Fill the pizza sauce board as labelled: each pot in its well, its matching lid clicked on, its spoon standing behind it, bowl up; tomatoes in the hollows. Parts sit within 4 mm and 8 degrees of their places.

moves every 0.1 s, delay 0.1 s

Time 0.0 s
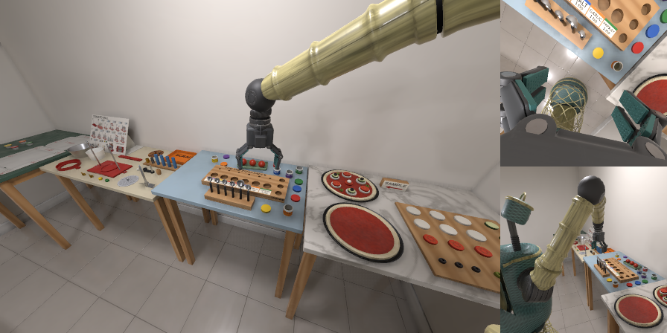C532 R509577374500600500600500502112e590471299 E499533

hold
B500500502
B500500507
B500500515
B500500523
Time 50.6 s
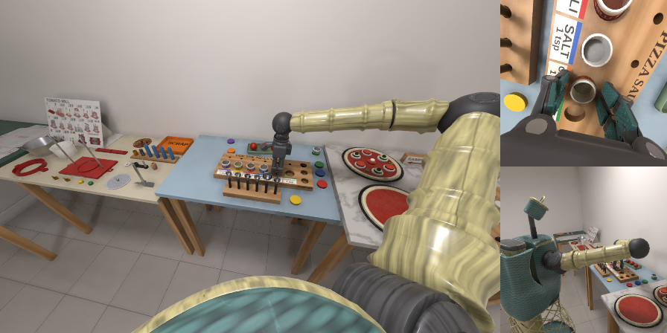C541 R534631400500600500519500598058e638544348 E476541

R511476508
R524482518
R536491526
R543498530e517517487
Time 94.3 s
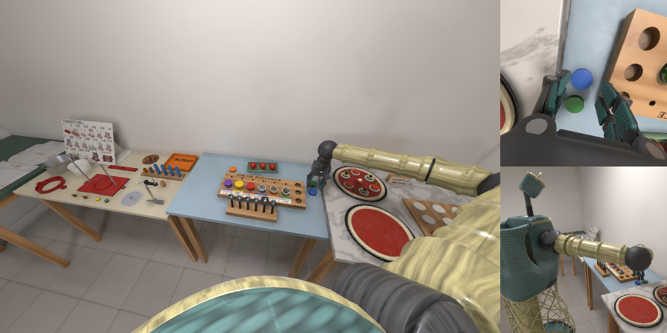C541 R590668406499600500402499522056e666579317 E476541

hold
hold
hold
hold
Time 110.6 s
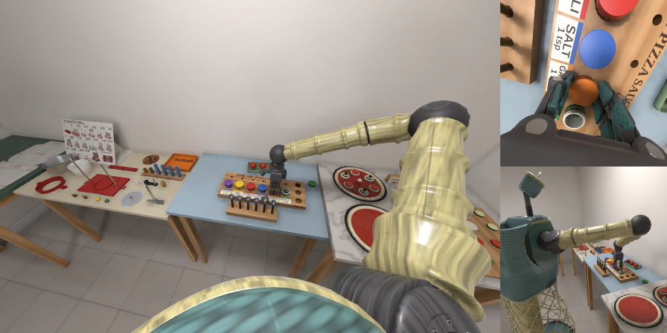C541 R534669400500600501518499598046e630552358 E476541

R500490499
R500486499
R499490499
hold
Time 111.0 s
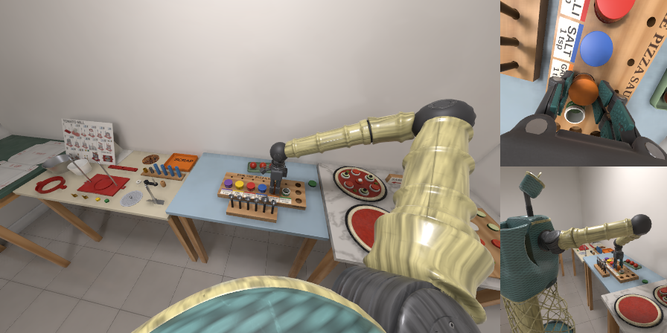C541 R535665400500600501518499598045e631551356 E476541

hold
hold
hold
hold
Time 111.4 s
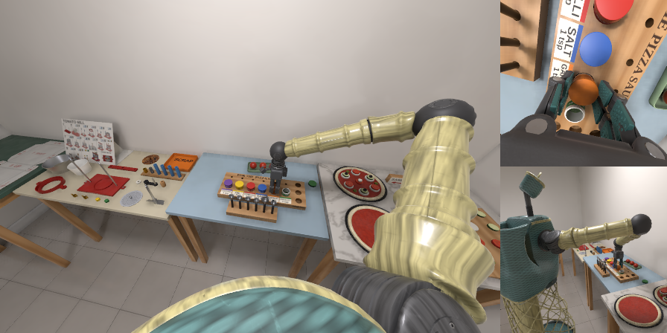C541 R534665400500600500518500598045e631551356 E476541

R500506500
R500512500e498506503
R500511500
R499505499500500500517
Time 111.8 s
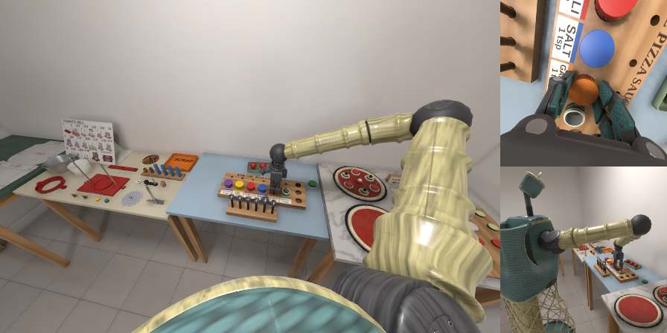C541 R534668400500600500518500598045e631551357 E476541

R499500499
R499498499
R500492500
R501486500
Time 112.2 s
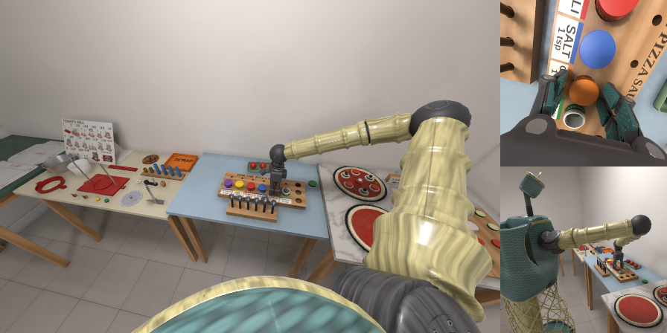C541 R534668400500600500518500598062e631552357 E476541

R506478502
R514474505
R529481509e527508478
R542493514e532516474
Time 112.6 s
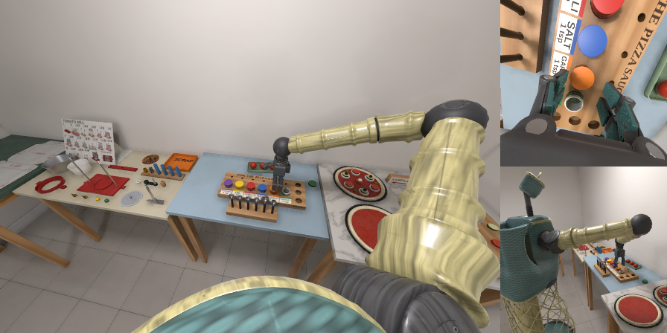C541 R539658402500600501518499598062e635550353 E476541

R549504518e529519475
R551510518
R550512518
R550512517
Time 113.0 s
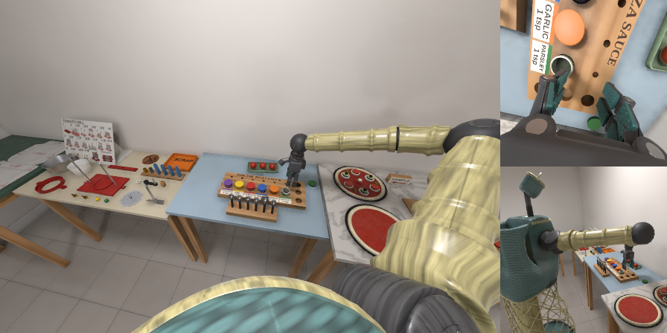C541 R560660409499600500518500598062e648558341 E476541

R550512517
R550513518
R549513518
R545514516
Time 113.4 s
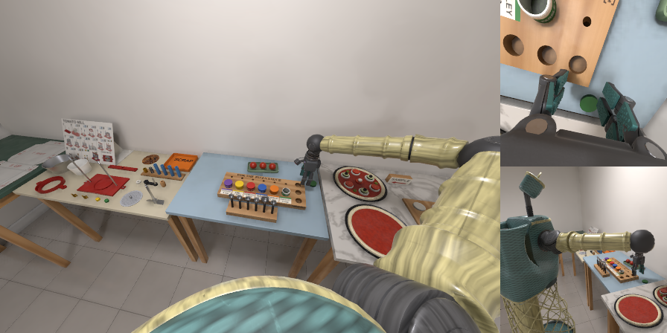C541 R581666417499600500518500598062e656565333 E476541

R533514511
R520513507
R508508503
hold
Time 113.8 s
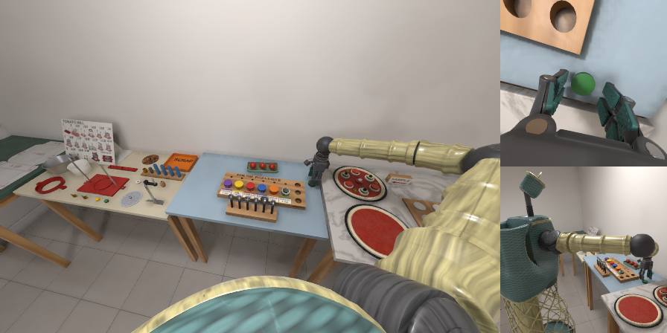C541 R594672421499600500518500598062e657568329 E476541

hold
R497498498500501500500
hold
hold
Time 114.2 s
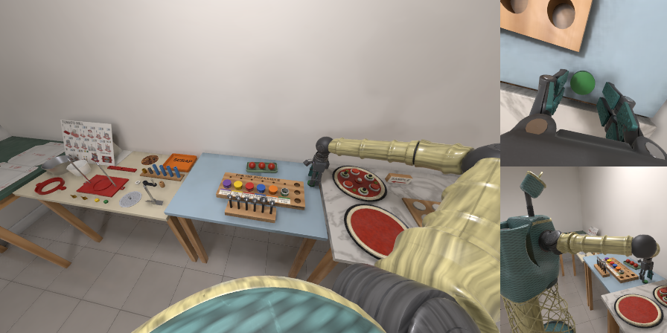C541 R592672420499600500519500598062e655568329 E476541

hold
hold
R498500498
R497500498
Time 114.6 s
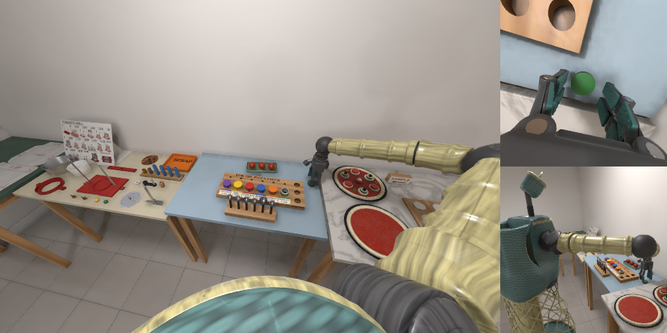C541 R592672420500600500519500598062e655568328 E476541

hold
hold
hold
R501507500500499500500e499503502
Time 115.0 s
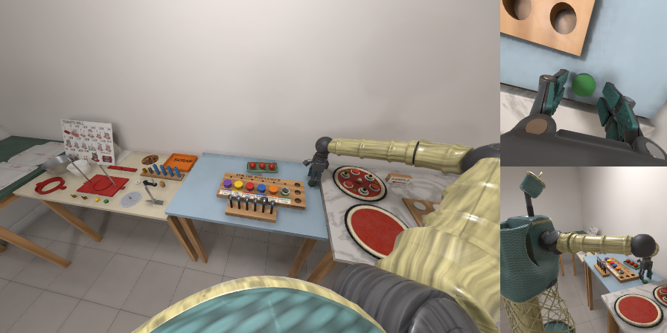C541 R592672420500600500519500598062e656568329 E476541

R502514501e497504505
R502517501
R502514501
R501509500
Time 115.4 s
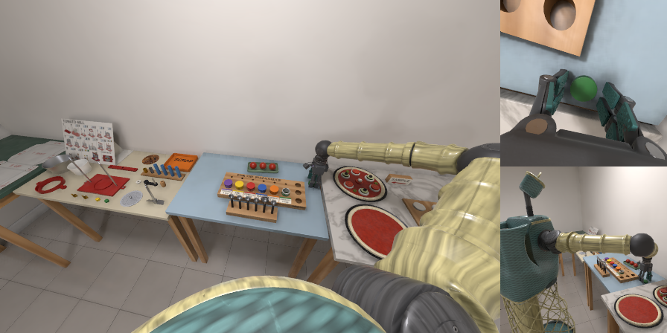C541 R594677421500600500518500598062e657569331 E476541

R501504500
hold
hold
R498499499500500499472
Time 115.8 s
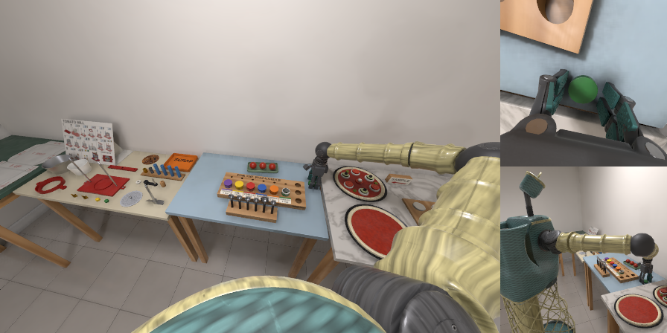C541 R594679421499600500518500598062e656569332 E476541

hold
hold
hold
hold
hold
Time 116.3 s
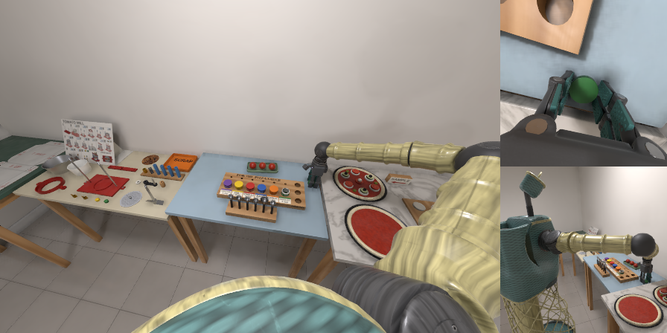C541 R593679421500600500518500598045e655569332 E476541

R498491499
R496482498
R488473493
R478469488
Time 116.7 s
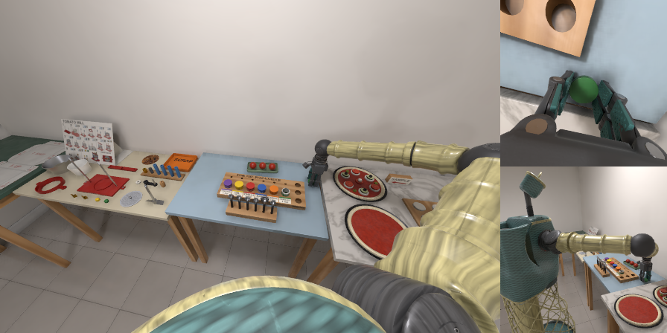C541 R592674420500600500518500598045e656569331 E476541

R468473482
R461479479
R457486477
R456490476
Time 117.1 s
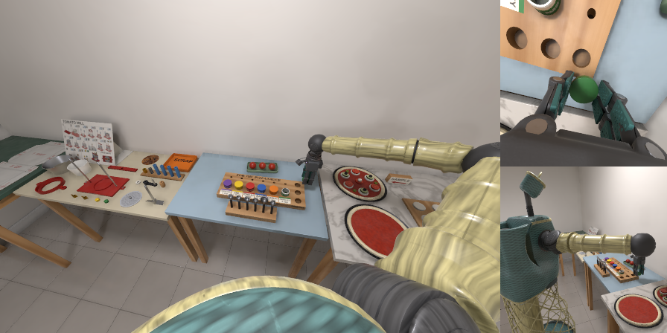C541 R578664413501600500518499598045e656567329 E476541

R456494476500500501500
R456496476e488490514
R458498477e486491516
R463501479e486491516
